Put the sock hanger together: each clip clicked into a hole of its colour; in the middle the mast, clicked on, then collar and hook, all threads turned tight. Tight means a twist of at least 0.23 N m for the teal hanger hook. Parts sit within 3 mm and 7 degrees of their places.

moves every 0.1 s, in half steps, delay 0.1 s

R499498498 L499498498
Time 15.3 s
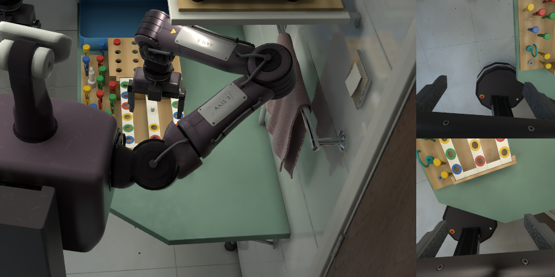C549 R500814542500600500599500490110e558731498 L408801578500600500599500490110e360716521

B500501498
B500504493
B500509485
L498500496 B499514477
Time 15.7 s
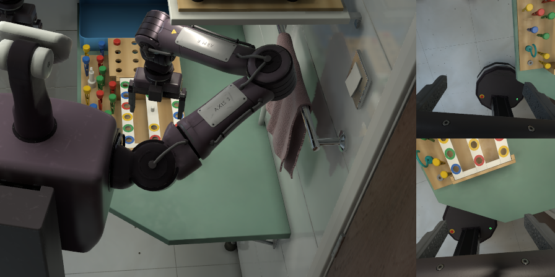C549 R501814541500600500599500488110e557731497 L409800579500600500599500488110e360716522

B499518470
B500522463
B500526457
B499530450
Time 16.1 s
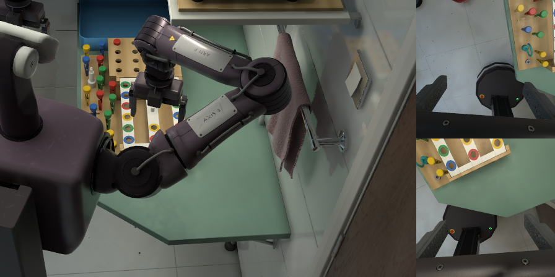C549 R501814536500600500598500478110e554731488 L414800583500600500598500478110e359716530

B500533444
B500536439
B500539435
B500542431
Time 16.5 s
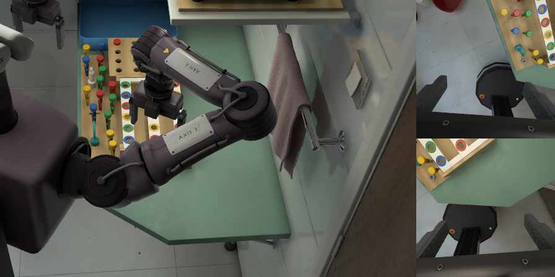C549 R501814526500600500592500461110e545731470 L424801588500600500592500461110e361716545

B501543427
R497500499 B501545424
B501547422
B501548420
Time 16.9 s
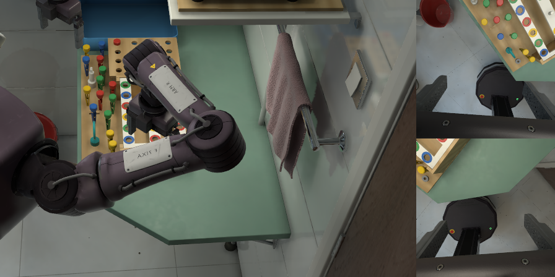C549 R499814515500600500581500441110e529731450 L437801592500600500581500441110e366716564

B501548419
B501548419
B501548419
B501547420
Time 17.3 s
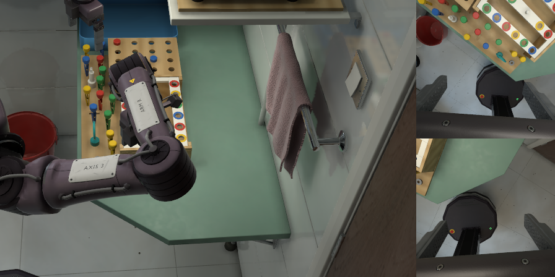C549 R493814503500600500564500423110e506731433 L453801593500600500564500423110e377716584

B501546422
B501544425
B500543428
B500541432
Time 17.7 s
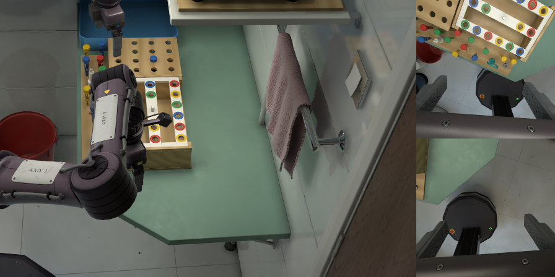C549 R485814493500600500543500410110e481731422 L467801591500600500543500410110e392716600

B500538437
B500535441
B500531447
B500528453
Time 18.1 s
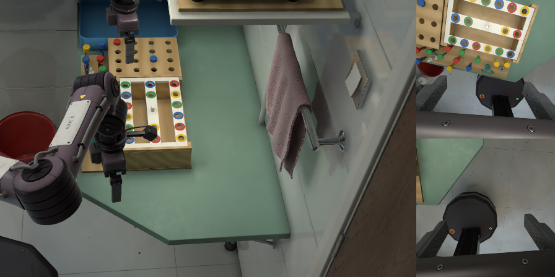C549 R476814487500600500525500403110e458731418 L478801586500600500525500403110e406716610

B500524459
B499520465
B499516473
B500512480
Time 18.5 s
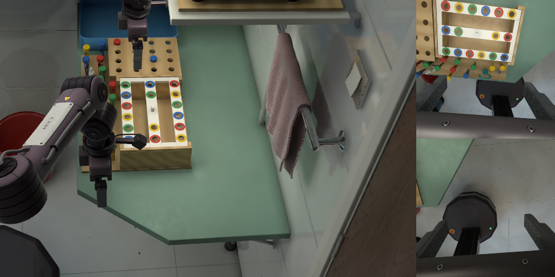C549 R471814484500600500513500401110e443731417 L485801582500600500513500401110e417716614

B500507487
B500503495
hold
hold
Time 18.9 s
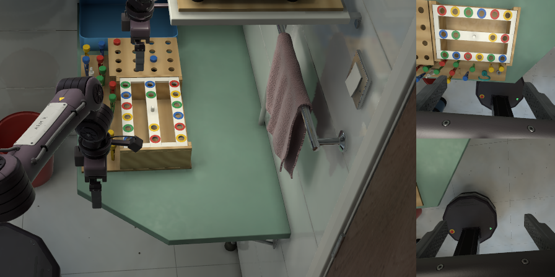C549 R470814483500600500510500401110e438731418 L487801581500600500510500401110e421716616

hold
hold
hold
R499496478e486494489 L484520508500500496460
R502496453e468488475 L468542513501500493460
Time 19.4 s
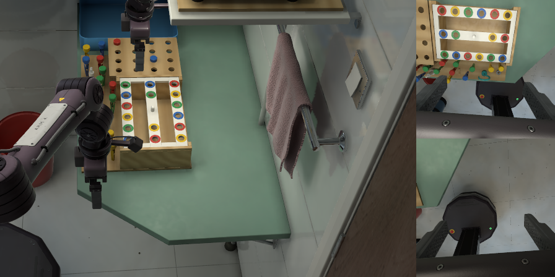C549 R470814483500600500510500401110e438731418 L486801581500600500510500401110e421716616

R509496430e456486468 L456558519500500491460
R517496415499500498500e456498463 L448570522501500488500e475546560
R522498410e462516461 L447578523500500487460e475562565
R521500413e469522466 L448578525500500487460e473572564
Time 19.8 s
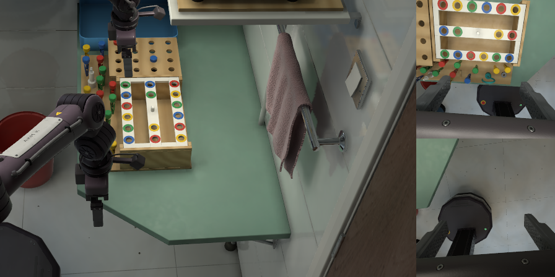C549 R472814468500600500510500401110e429729410 L478813584507600501510500401093e415723627

R517500428e477518475 L448578525501500488460e468570555
R510500451e487512486 L445578524501500488473e464574550
R504498476 L445576524502500486500e460582546
L446576526502500486500e453580540
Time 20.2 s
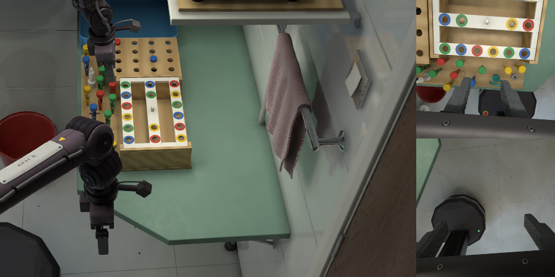C549 R476814453500600501510500401110e422734403 L467831589516599501510500400037e407739640

L448578525500500487500e442580536
L451580523501500488500e442574527
L466586516501500488500e456554514
L482588509500500487500e475540507
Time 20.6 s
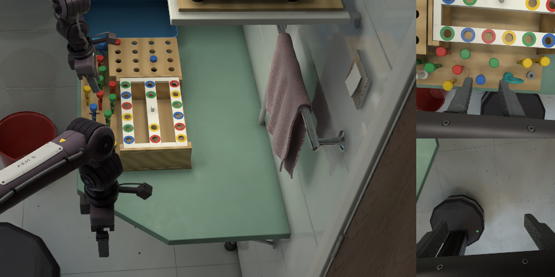C549 R477814452501600500510500401110e422734403 L455849595526596503510500401038e395757648

L493572503501500488500e489530501
L498550501501500493500e498526501
R497500499 L497526499500500496500
hold
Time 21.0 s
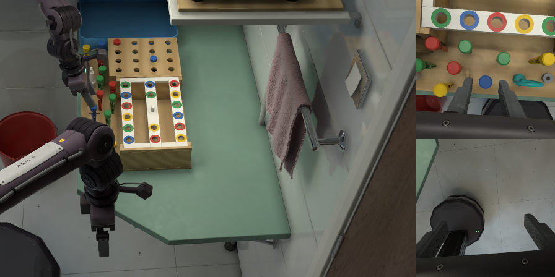C549 R477814452501600500510500401110e422734403 L453865596533594503510500401038e391764649

hold
hold
hold
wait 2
R497496499 L497498499
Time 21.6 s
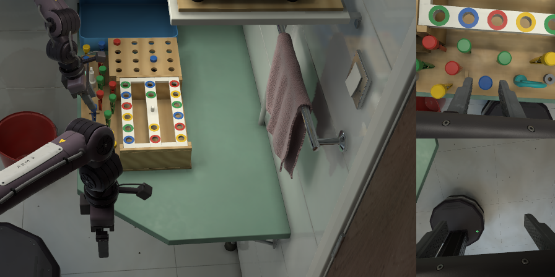C549 R477814452500600500510500401110e422734403 L453866596534594503510500401038e390765649

hold
hold
hold
L500518500500500500463
L500536500
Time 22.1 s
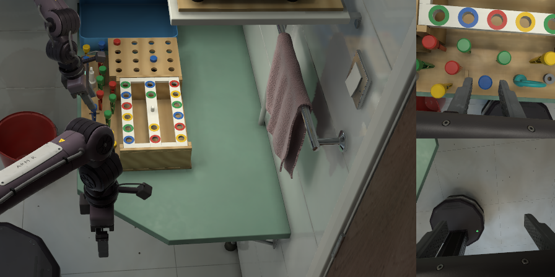C549 R477814452500600500510500401110e422734403 L453866596534594503510500401038e390765649

L497528499
hold
hold
hold
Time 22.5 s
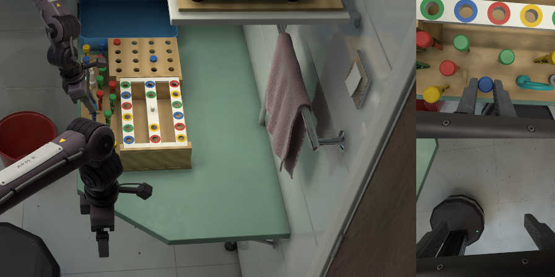C549 R477814452500600500510500401110e422734403 L453871596534594503510500401022e393766649

hold
hold
L500478500
L500454500
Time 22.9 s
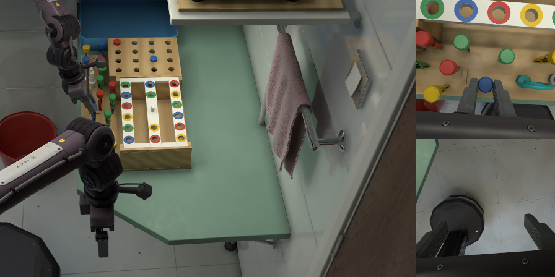C549 R477814452500600500510500401110e422734403 L453871596534594503510500401022e393766649

L498432501
L497416499
L499408498501504502500
L506412493501506502500
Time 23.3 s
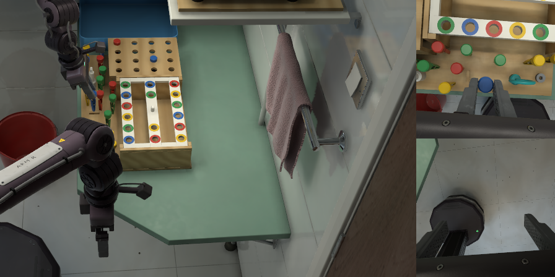C549 R476814452500600500510500401110e422734403 L453855596534594503510499400022e387764650

L523432474501508502500e542476491
L541456452500510500500e583470483
L555480439502508499500
L559496432502508499500
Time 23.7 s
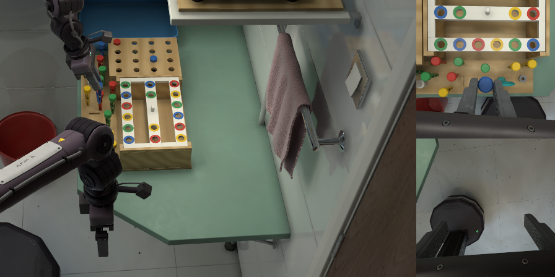C549 R477814452501600500510500401110e422734403 L460842589534594501503500400022e394758648

L557500429500510500500
L555500430497510499500
L556500432499508498500
L554500437500508500500e575492443
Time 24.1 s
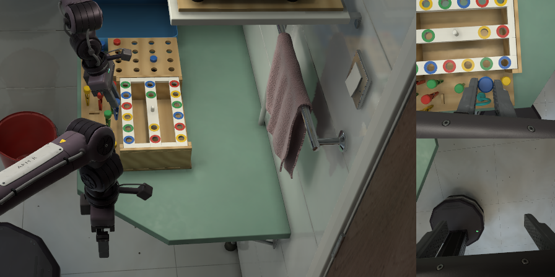C549 R477814452500600500510500401110e422734403 L473842573534594499497500400022e416756639

L541500452500506500500e552494456
L527498468499504498500e529498473
L511498486
hold
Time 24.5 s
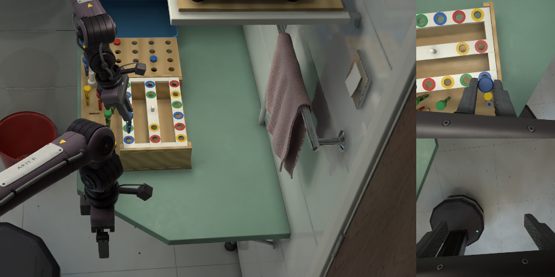C549 R477814452500600500510500401110e422734403 L482842563534594498493500400022e428755629

L496498502
hold
R498500501 L498504501
L498524501500502500500
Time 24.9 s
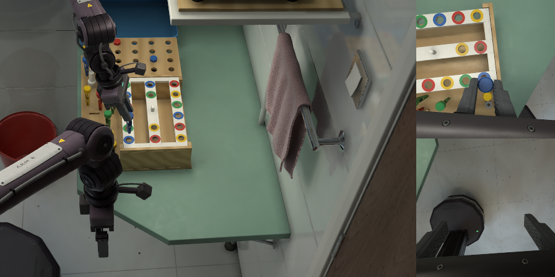C549 R477814452500600500510500401110e422734403 L482842563534594498493500400022e429755629

L496548502
L495566503
L496574502e508532489
L496568502
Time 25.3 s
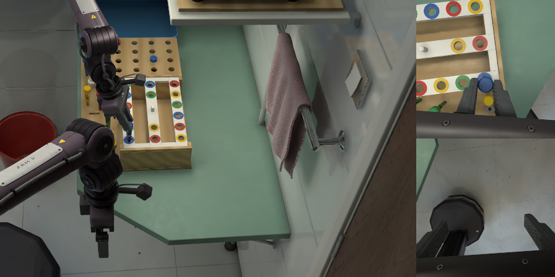C549 R477814452500600500510500401110e422734403 L482854563534594497492500400022e430760628

L498554501
L498542501
L498530501
L498520501
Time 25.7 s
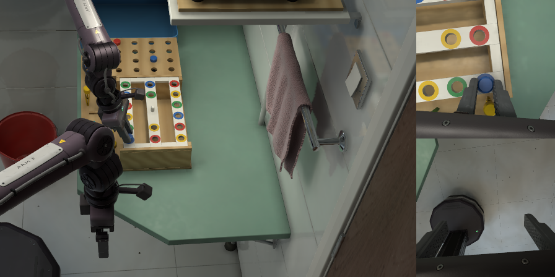C549 R477814452500600500510500401110e422734403 L482866563534594497492500400022e431766627

L496516502
L496516502
hold
L496504502
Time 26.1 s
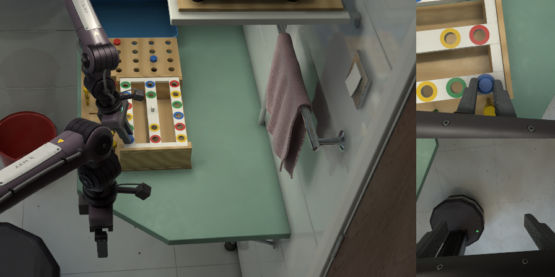C549 R476814452501600500510500401110e422734403 L482866563535593497492500400022e431767627

L496492502
L496490502
hold
hold
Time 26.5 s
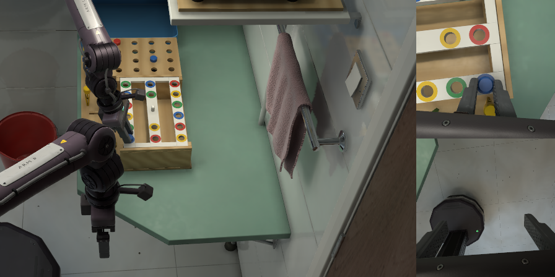C549 R477814452500600500510500401110e422734403 L482866563534594497492500400022e431766627

hold
hold
L498502501500500500516
L498506501
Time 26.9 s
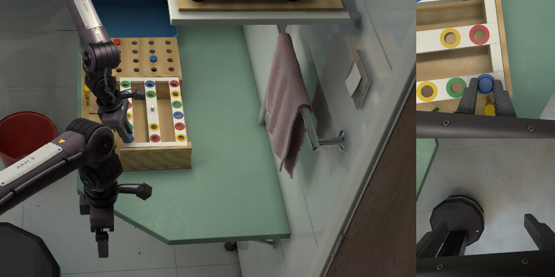C549 R477814452500600500510500401110e422734403 L482865563534594497492500400022e431766627

hold
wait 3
L498500501
hold
hold
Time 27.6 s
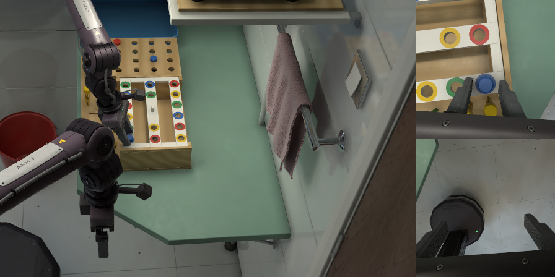C549 R477814452500600500510500401110e422734403 L482866563534594497492500400038e431767627

hold
L495476504e499484503
L490456511e490474511
L475460536e468476535
L457478564
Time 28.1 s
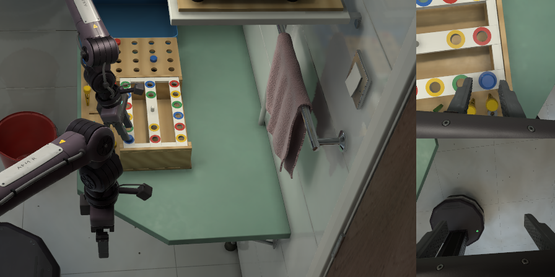C549 R477814452500600500510500401110e422734403 L480861565534594497491500400038e429764628

L449490579
L447498580
L448510578502500499500
L453520569
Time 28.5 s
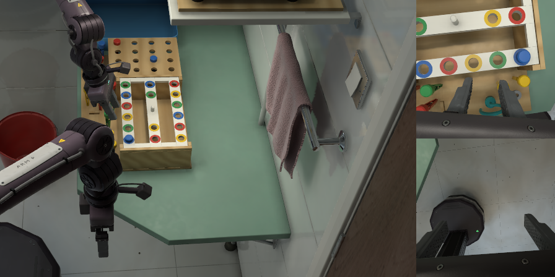C549 R476814452500600500510500401110e422734403 L469859582534594497492500400038e412762641

L470532545
L489536519
L495522504
L498506501
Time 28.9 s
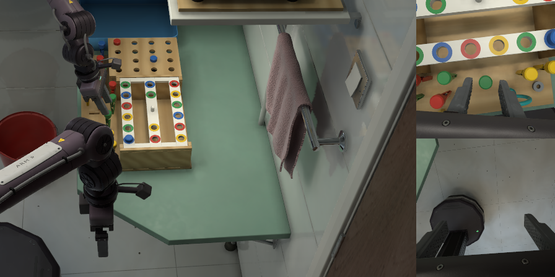C549 R476814452500600500510500401110e422734403 L464866590534594497492500400038e401765646

hold
hold
L497498499
Le509494500
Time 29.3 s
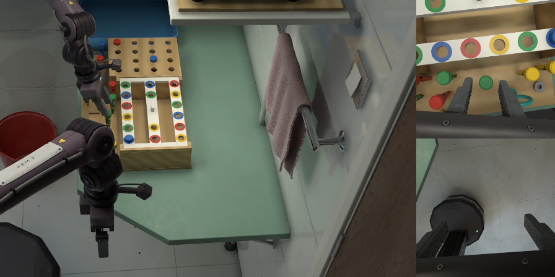C549 R476814452500600500510500401110e422734403 L464866590534594498492500400038e401765646

hold
hold
L499520498500500500463
L499536498
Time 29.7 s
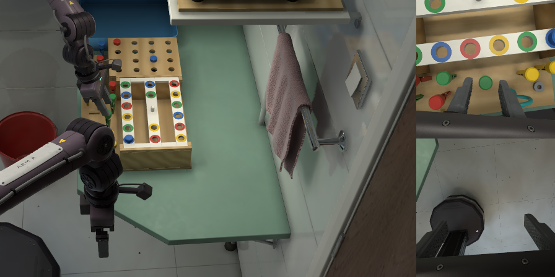C549 R477814452500600500510500401110e422734403 L464866590534594497492500400038e401764646

L499526498
hold
hold
hold
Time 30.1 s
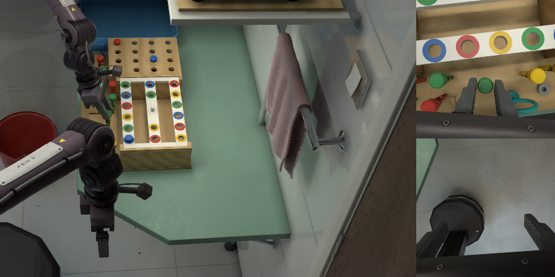C549 R477814452500600500510500401110e422734403 L465871590534594498492500400022e404766645

hold
hold
L498478501
L498456501
L497432499
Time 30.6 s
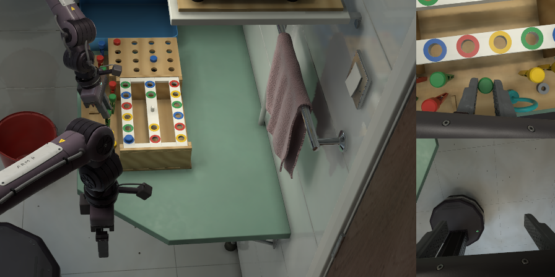C549 R477814452500600500510500401110e422734403 L464870590534594497491500400022e403766646

L497416499e485472505
L499408498e489470505
L504412494e497470499
L524432476e536476487
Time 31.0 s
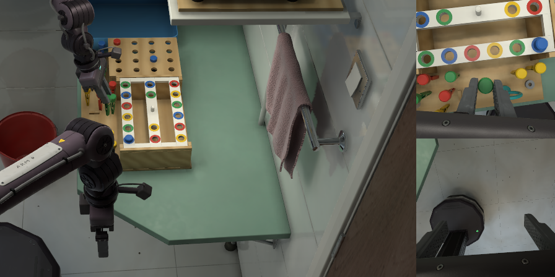C549 R476814452500600500510500401110e422734403 L464852590534594497491500400022e398760647

L546456456e570476471
Re502498504 L558480444
L559494443500500500500
L546500452
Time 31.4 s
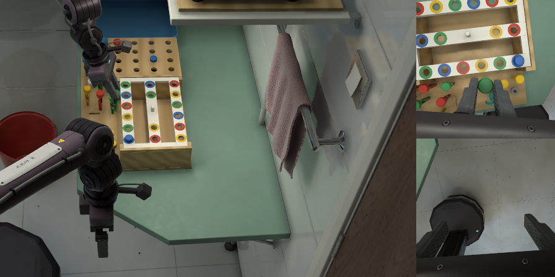C549 R476814452500600500510500401110e422734403 L473842582534594498492501400022e410754642

L525502468
L511498486
hold
hold
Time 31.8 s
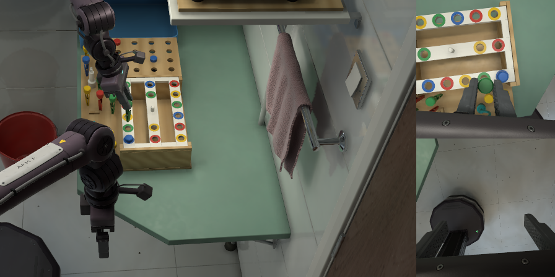C549 R477814452500600500510500401110e422734403 L481842574534594497492500400022e420753636

hold
hold
hold
L498504501500500504500
